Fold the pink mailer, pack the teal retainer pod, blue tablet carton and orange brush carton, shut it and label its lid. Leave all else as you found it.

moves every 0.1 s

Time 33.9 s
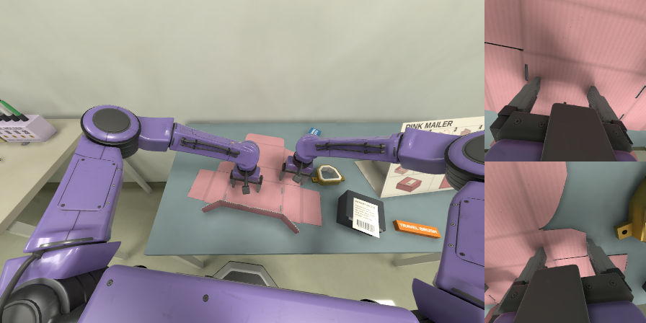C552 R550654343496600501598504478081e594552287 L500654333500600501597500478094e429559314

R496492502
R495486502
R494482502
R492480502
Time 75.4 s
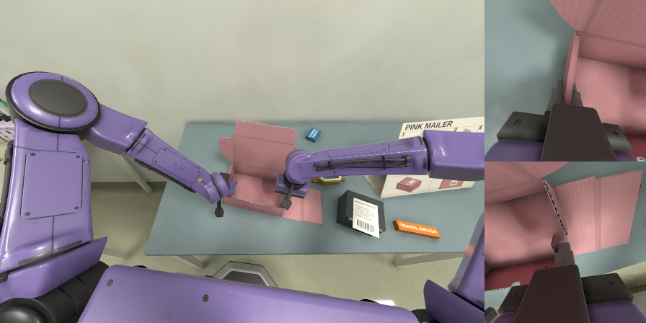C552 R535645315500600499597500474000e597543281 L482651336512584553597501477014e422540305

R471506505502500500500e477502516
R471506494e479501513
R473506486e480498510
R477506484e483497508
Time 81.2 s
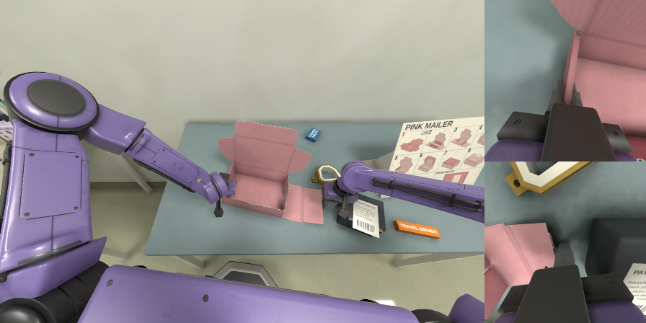C552 R578655313498600500597502477000e623558255 L482651335513584553597500476013e422540305

R488488503501500512500
R488480503501500516500 L500505502
R485476505502500520500 L499504502
R480475505501499522500
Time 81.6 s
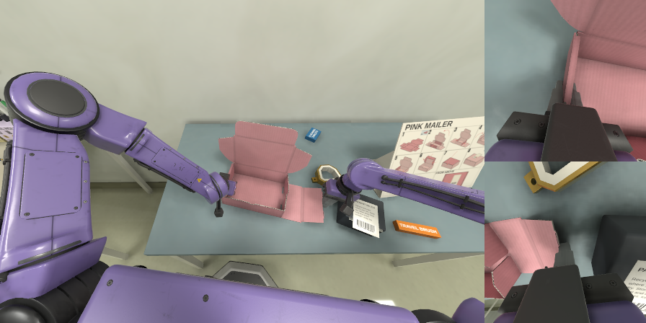C552 R574650314483598501596517477000e626560250 L482651335513584553597500476013e422540305

R477475506501499523500
R475476506501499520500
R475477507501499515500 L500503502
R475477507501499509500
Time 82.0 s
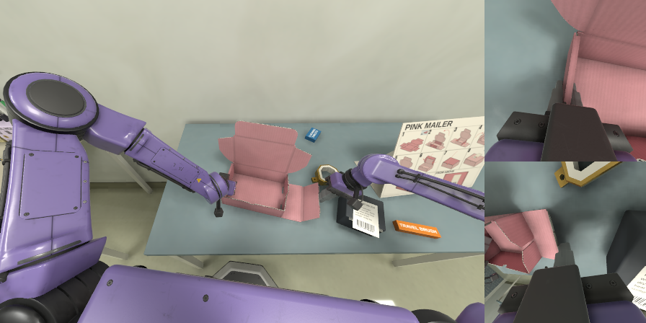C552 R567641315461592503590539478000e628563245 L482651335513584553597500476013e421540305

R475477507
R475477507501500501500
R474478506502501500513e495490510
R474481506504502497500
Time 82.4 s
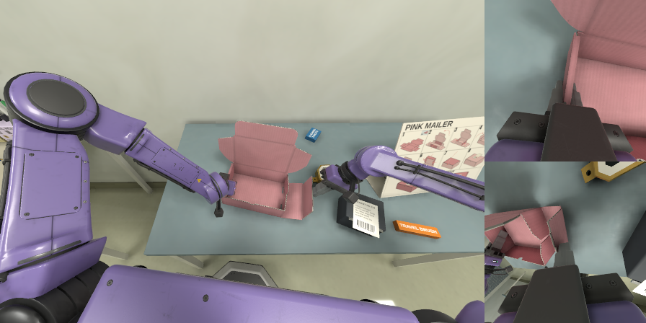C552 R560634317458591504588542479010e626559248 L482651335513584553597500476013e422540305

R473485507505503493520 L500504502
R471489507505503489500 L500505502
R468493509505503485516 L500506502
R467497509506503484500
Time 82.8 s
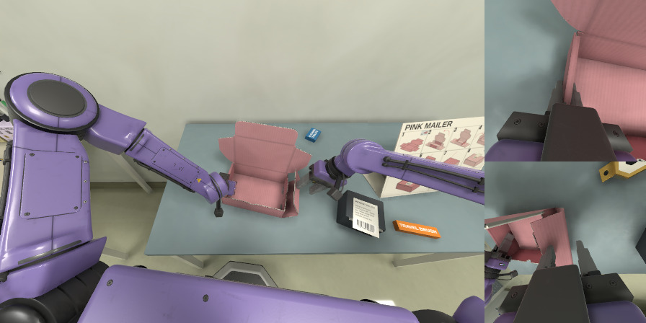C552 R550629320468594510592534478045e622552255 L482651336513584553597500475013e422541305

R467501509507503482512
R469505508507502481500e453462539
R472506507507502479504e445464539 L499506502502499500500
R477507507508501479500
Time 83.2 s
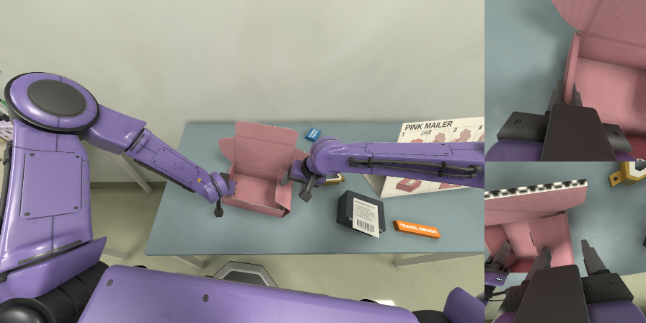C552 R540630322489598518596515477061e607538268 L482651336513584553597500475013e422540305

R481507508510501481500
R487511506511500486500
R492517504511500491500
R497522502511500495500
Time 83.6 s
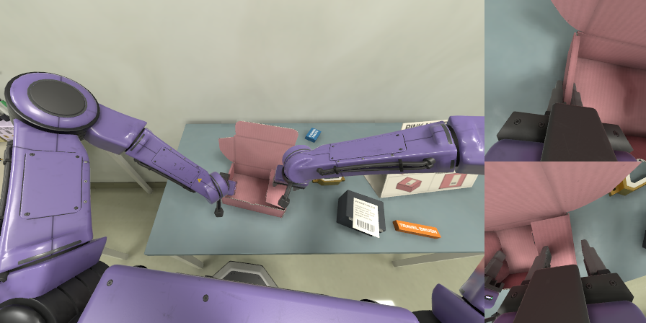C552 R535633324507595530597500477061e591530276 L483651336513584553597500476013e422540305

R499524501511500497497
R501525500512500497500e482505514
R502526499511499497496
R502526499510499497500
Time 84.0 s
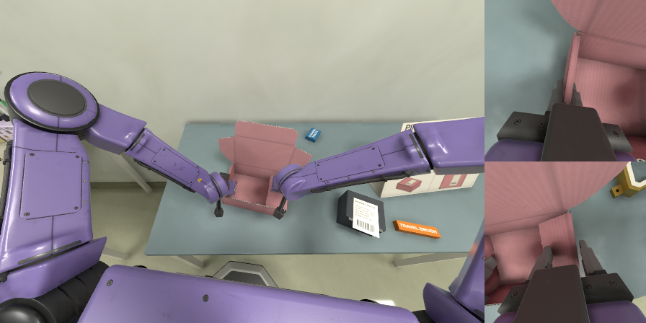C552 R535640324511590543597500476054e584531280 L482651336513584553597500476013e422540305

R503526499509499498493
R505522499508500497500
R506519498506500496490
R508513498504500495500
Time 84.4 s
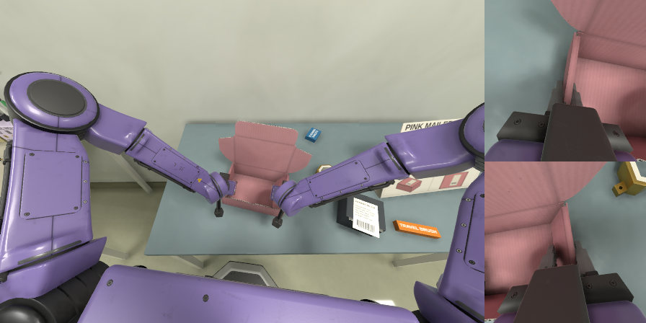C552 R536647323513585551597499477038e580535285 L482651336513584553597500476013e422540305

R508507498503500494489
R509502499501500494500
R511500499499500493490
R510499499498501493500
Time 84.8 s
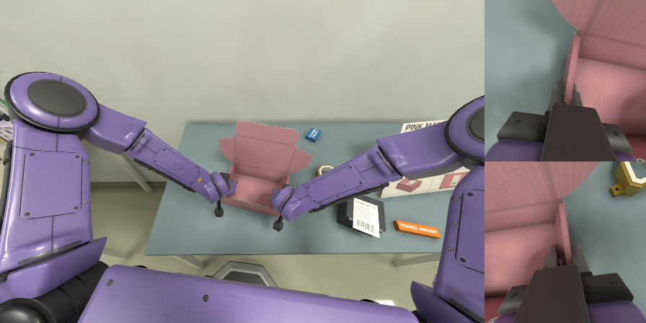C552 R538648323516583554597496477024e578535286 L483651336514584553597500475013e422540305

R508499500498501493490
R505499501499501494490
R503499501499500495492
R502499501499500497492
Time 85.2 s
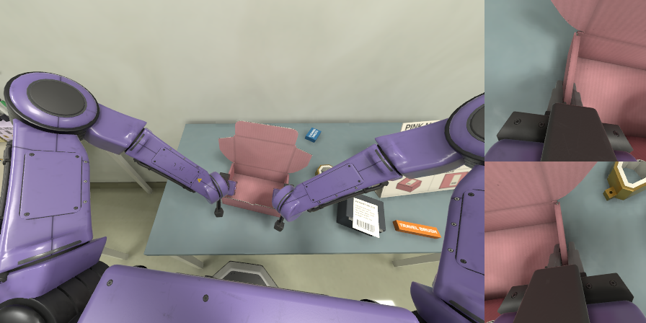C552 R539648322520583553597492477015e576534286 L483651335513584553597500476013e422540305

R502500501499500497493
R502501501499500497493
R502501501499500497493
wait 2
R502507501500500500508
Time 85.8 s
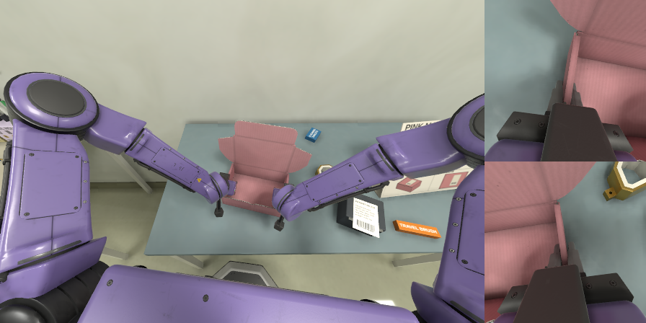C552 R539647322519583553597492477014e577534285 L483651335514584553597500476013e422540305

R502512501501500503500
R501514501502500506508
R500515501501500507508
R501515501
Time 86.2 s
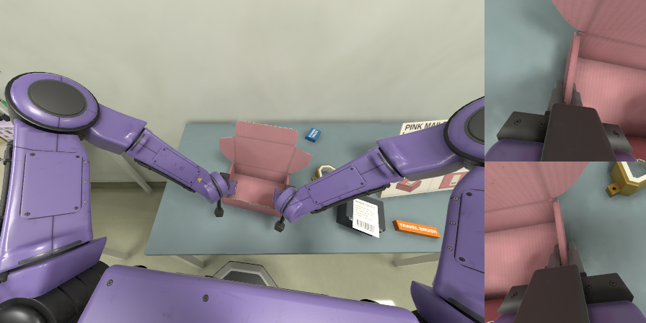C552 R539650323515582554597498477015e579536287 L483651336513584553597500476013e422540306

R501512501
hold
R502508502501500500500
R502507502
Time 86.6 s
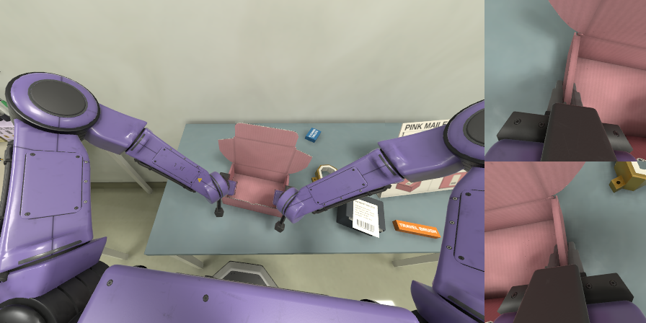C552 R539651322513584553597500477014e580537287 L483651336513584553597500476013e422541306

hold
hold
R502506502502500499520 L499506502502499500521
hold
hold
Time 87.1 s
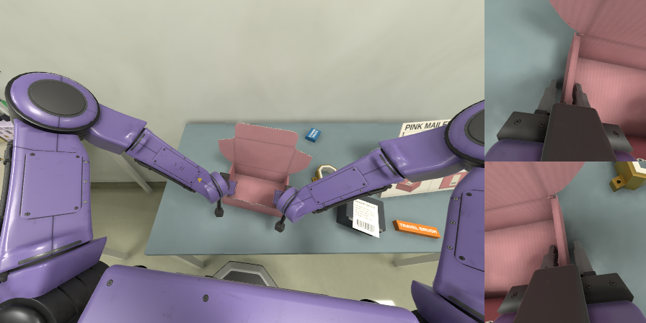C552 R539651322513584552597500477034e581537287 L483651336513584553597500476034e422540306

hold
R502500502499500500500 L499498502498500501500
R503488502492501502500 L498485501489500503500
R503475501485501503500 L497470500481501505500e505460475
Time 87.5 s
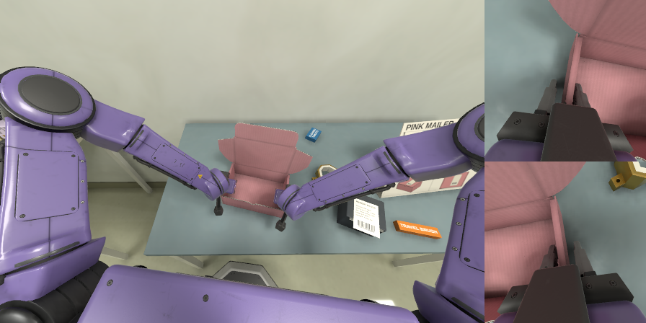C552 R539650322513587548597499476034e581536285 L482649335511588547597501476034e423538303

R501464498480501505500e520473471 L497458493476500506500e493463473
R497460491476501507500e525480471 L497453483472500506500e480478478
R494459483474501508500e530491474 L494457468471500506500e471491483
R492459475472501508500e531498477 L490463454473501505500e471493483
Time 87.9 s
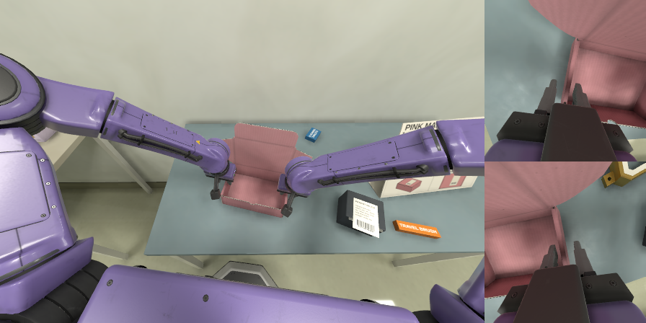C552 R539637319507597523597499475034e589529276 L480635330504598520597501476034e418529296

R492465474475500507500e526501483 L490474453479501504500e477494485
R494477480483499505500e516502490 L493484466
hold
hold
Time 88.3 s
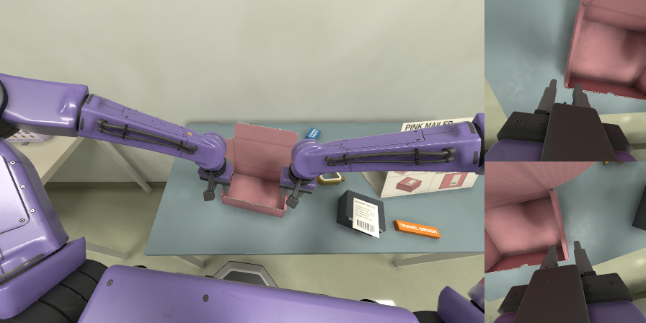C552 R537630313502600506597500475034e595529271 L477630319501600506597500475034e412527292

R499500500
L500501500499500500500
hold
R500500499 L500500499
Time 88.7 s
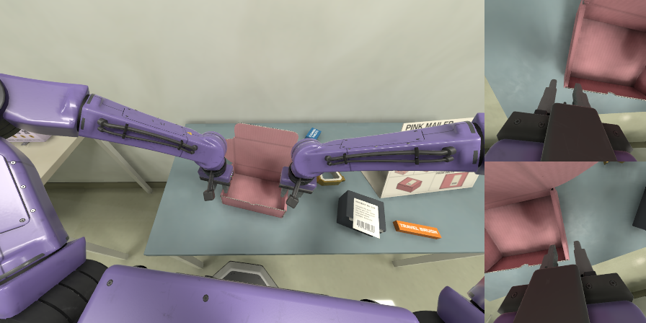C552 R537630313502600505597500475034e595529271 L477630319501600505597500475034e412527292

hold
L499500500
R500500499 L499500499
hold
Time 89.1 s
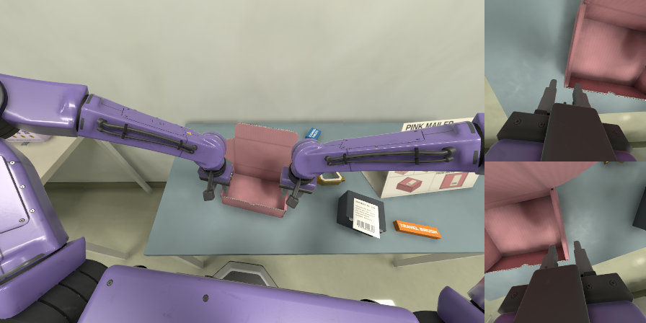C552 R537630312502600505597500475034e595529271 L477630319501600505597500475034e412527292

hold
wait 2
L500500500
R500497500e501496500 L500496500e501496500
R500490500e501490500 L500490500e501490500
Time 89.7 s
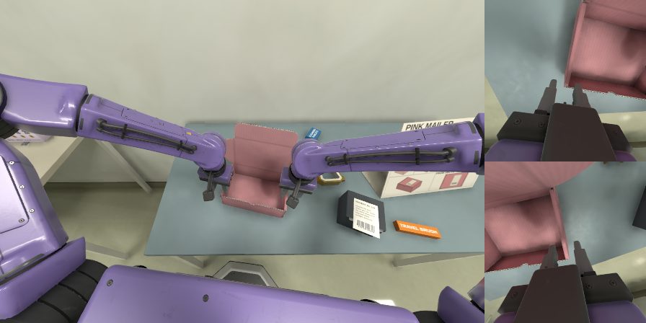C552 R537630312502600505597500475034e595529271 L477630319501600505597500475034e412527292

R500482500e501482500 L500482500e501481500
R500474499e501475499 L500474500e500475499
R500467499e501470497 L500467500e498471497
R500467499e500470497 L500467500e498471498
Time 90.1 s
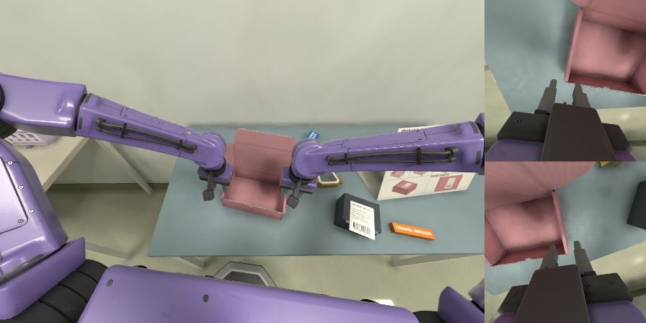C552 R537629312502600505597500475034e595529270 L477629319501600505597500475034e412527291

R500470500e500471498 L500470499e499472499
R500473500e500473500 L500473500e500473500
R500474501e500473500 L500474500e501473500
R500474500e500473500 L500473500e500473500
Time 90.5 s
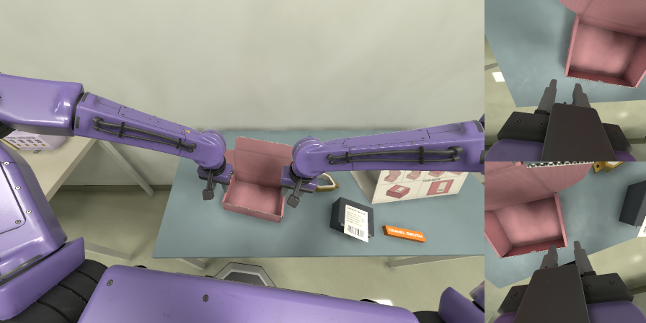C552 R537628312502600505597500475034e595529270 L477628319501600505597500475034e411527291

R500473500e500473500 L500472500e500473500
R500473500e500473500 L500473499e500473501
R500473500e500473500 L500473500e501473501
R500473500e500473500 L500474500e501473501
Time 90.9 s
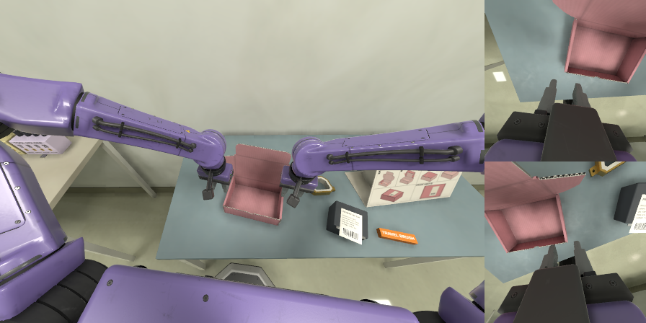C552 R537628312502600505597500475034e595529270 L477628319501600505597500475034e411527291

R500475500e500473501 L500475500e501473501
R500480500e499475503 L500480500e502475503
R500487500e499483503 L500487500e502483503
hold
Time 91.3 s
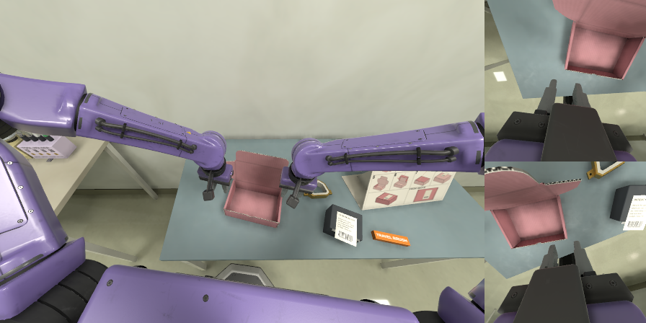C552 R537630312502600505597500475034e595529271 L477630319501600505597500475034e412527292

hold
R500500500
hold
hold
B500500499
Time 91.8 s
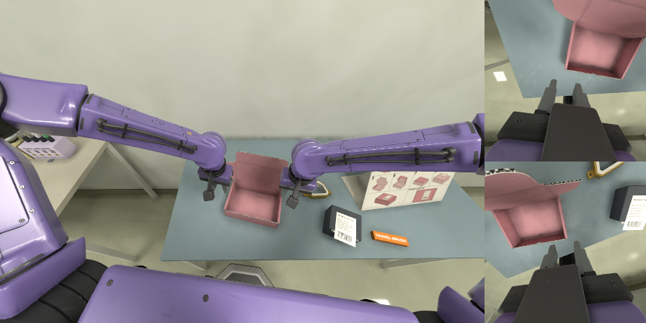C552 R537630312502600505597500475034e595529271 L477630319501600505597500475034e412527292

B500500495
B500500489
B500500481
B500500473
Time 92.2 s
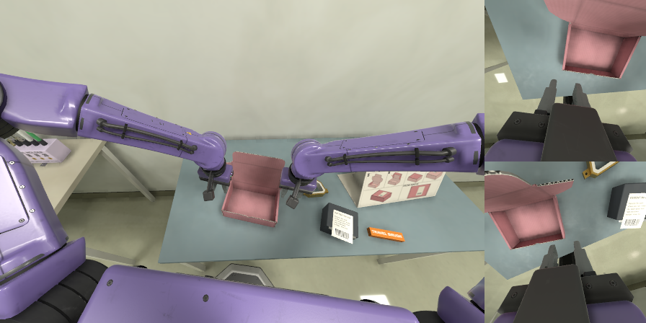C552 R537630312502600505597499475034e595529272 L477630319501600505597500475034e411527291

B500500465
R501499499 B500500459
L501500500 B500500452
B500500446
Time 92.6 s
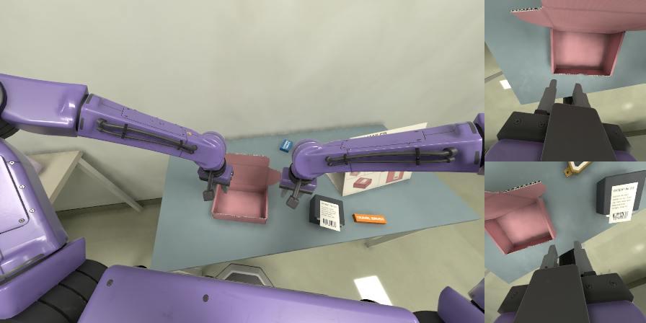C552 R537630312502600505597499475034e594529273 L477630319501600505597500475034e411527290

R501500500 B500500440
B500500435
B500500429
R501500499 L501500499 B500500425
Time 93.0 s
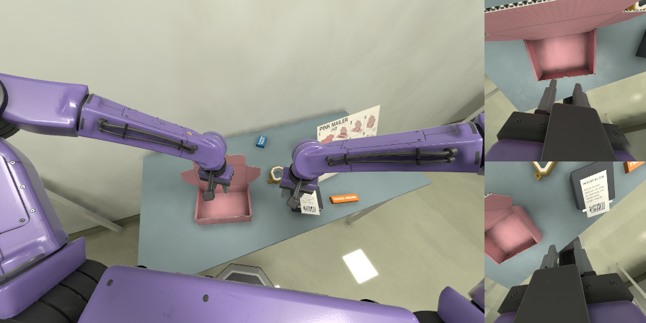C552 R538630312502600505597500475034e594529273 L477630319501600505597500475034e410527289

B500500421
B500500417
B500500414
B500500412
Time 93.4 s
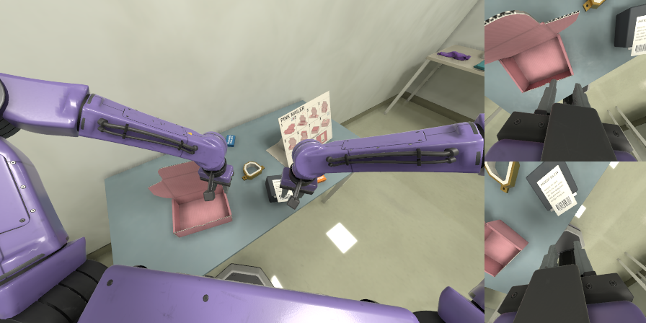C552 R538630312502600505597500475034e594529274 L478630319501600505597500475034e410527289

B500500410
R500500500500501500500 B500500409
B500500408
B500500409
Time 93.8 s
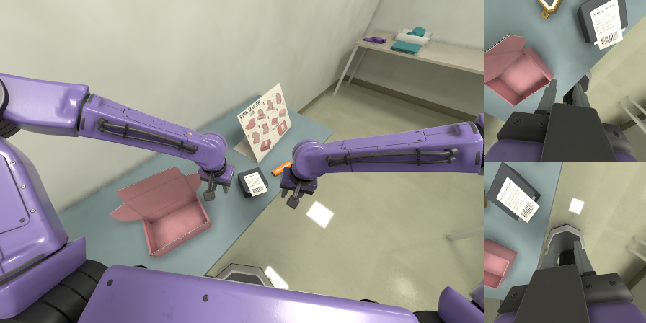C552 R538630312502600505597500475034e593529274 L478630319501600505597500475034e410527289

B500500409
B500500411
B500500413
B500500416
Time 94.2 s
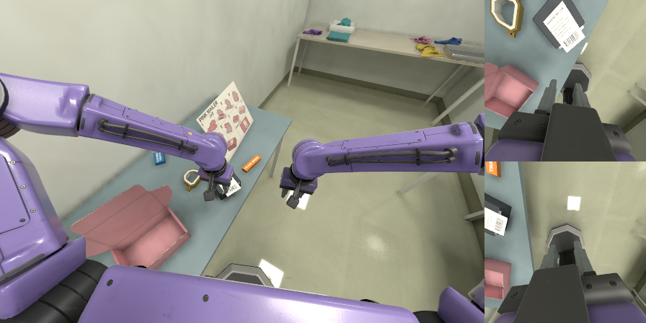C552 R538630312502600505597500474034e594529273 L477630319501600505597500475034e410527289

B500500419
B500500423
B500500428
B500500433
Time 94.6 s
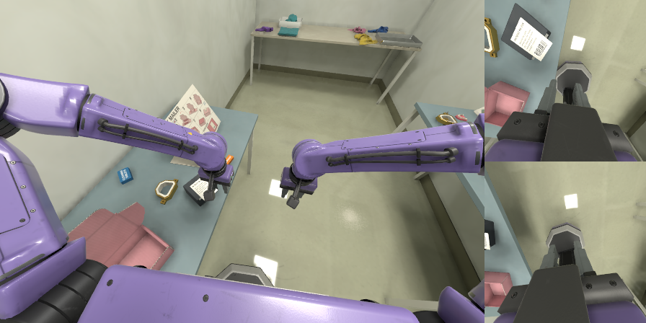C552 R538630312502600505597500474034e594529273 L477630319501600505597500475034e410527290

B500500438
B500500443
B500500450
R499499500 B500500457
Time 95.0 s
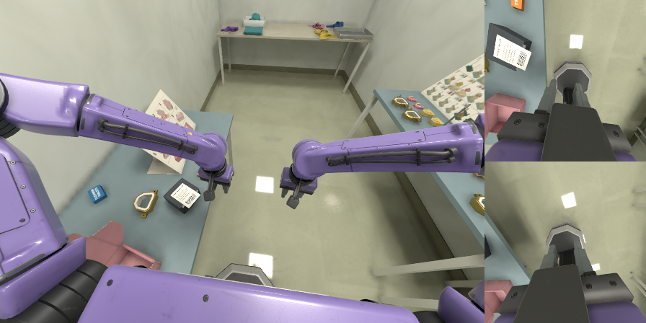C552 R538630312502600505597500474034e594529272 L477630319501600505597500475034e411527291

R499499500500499500500 L499500500 B500500464
B500500470
R499500500 B500500478
B500500486
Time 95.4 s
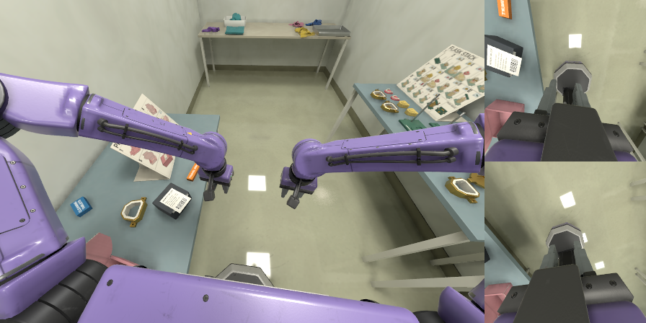C552 R537630312501600505597500475034e595529271 L477630319501600505597500475034e412527291

R499500500 L499499500 B500500493
hold
hold
R499500500 L499500500
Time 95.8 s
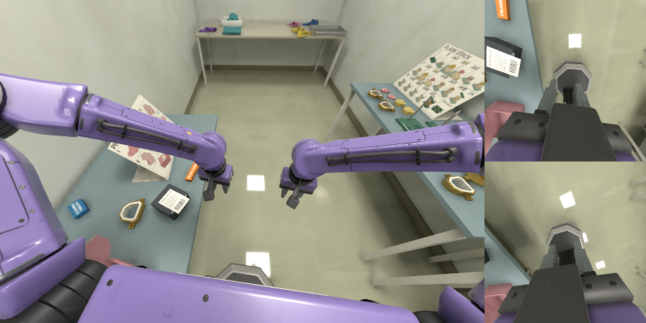C552 R537630312502600505597500475034e595529271 L477630319501600505597500475034e412527292

hold
hold
hold
B503500500
B506500500
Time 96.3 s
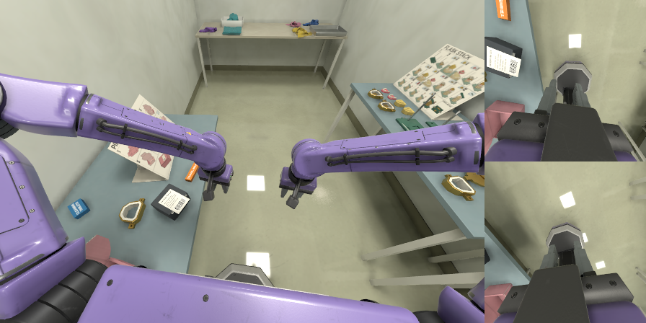C552 R537630312502600505597500475034e595529271 L477630319501600505597500475034e412527292

B511500500
B514500500
B519500500
B522500500
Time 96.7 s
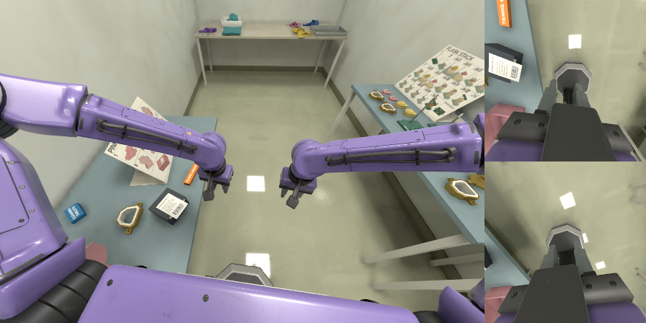C552 R537630312502600505597500475034e595529270 L477630319501600505597500475034e412527291

B526500500
B530500500
B534500500
B537500500
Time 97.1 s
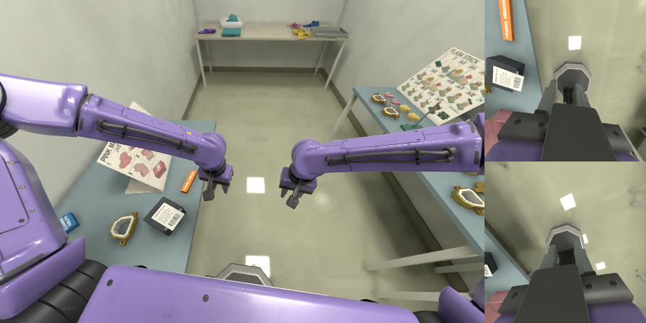C552 R537630312502600505597500475034e595529269 L477630319501600505597500475034e412527290

B540500501
B544500501
B548500501
B551500500
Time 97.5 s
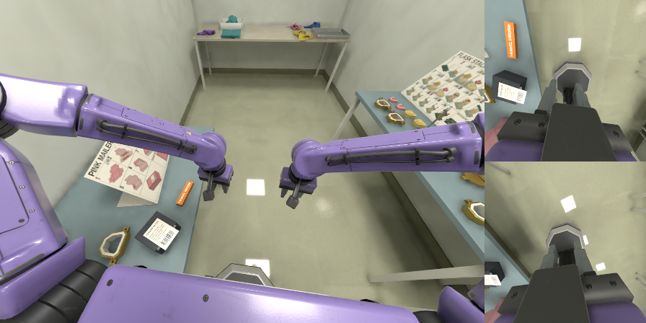C552 R537630312502600505597500475034e595529269 L477630319501600505597500475034e412527290

B554500500
B557500500
B560500501
B562500501
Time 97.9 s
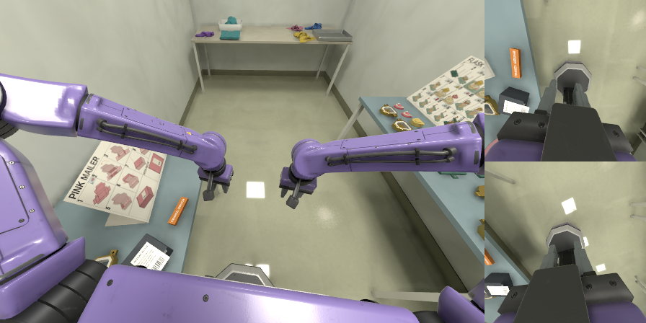C552 R537630312502600505597500475034e595529268 L477630319501600505597500475034e411527289

B565500501
B567500500
B570500500
B572500500
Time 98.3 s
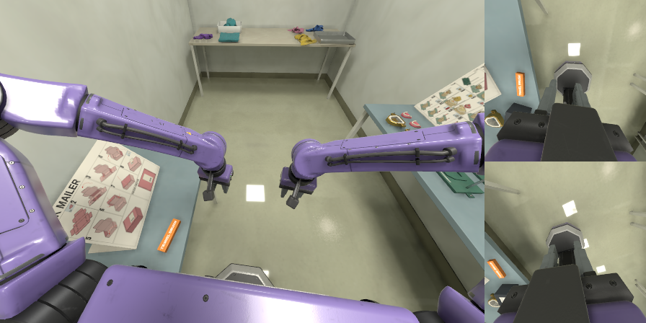C552 R537630312502600505597500475034e595529267 L477630319501600505597500475034e411527288

B574500501
B575500501
B577500501
B578500501
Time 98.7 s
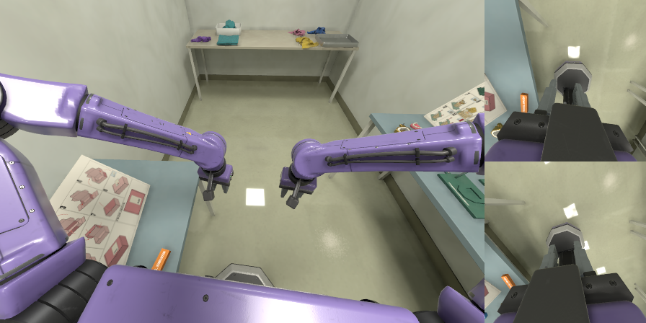C552 R537630312502600505597500475034e595529267 L477630319501600505597500475034e411527288

B579500501
B580500501
B582500500
B582500500
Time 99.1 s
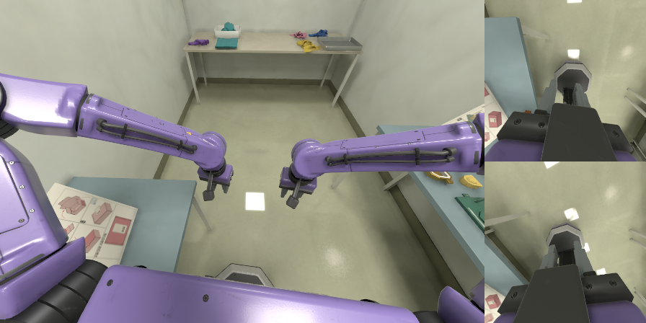C552 R537630312502600505597500475034e595529267 L477630319501600505597500475034e411527288

B583500501
B583500501
B583500501
B582500501
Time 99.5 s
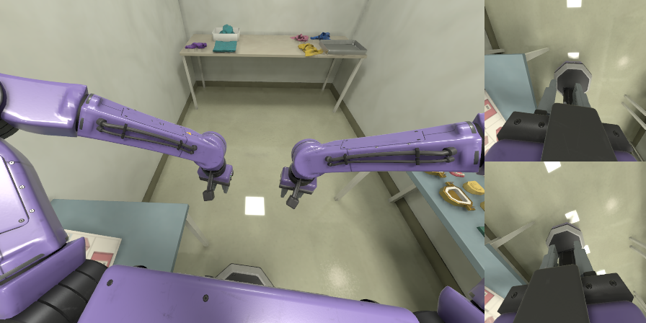C552 R537630312502600505597500475034e595529267 L477630319501600505597500475034e411527287

B582500501
B582500501
B581500500
B580500500
